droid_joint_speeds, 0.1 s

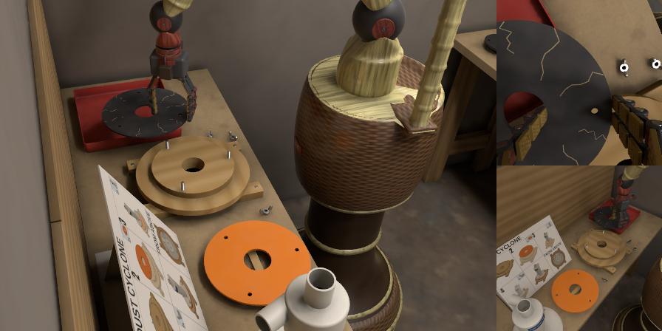R joints 14 22 28 101 1 30 -83, 540 -119 117, -1 1 -100, -93 38 1, 91. Torso joints 264. Camera 672 1126 992, -21 -73 -65, -97 24 5

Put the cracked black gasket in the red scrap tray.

[0.27, 0.31, -0.12, -0.42, 0.00, 0.22, 0.26, 0.38, 0.000]
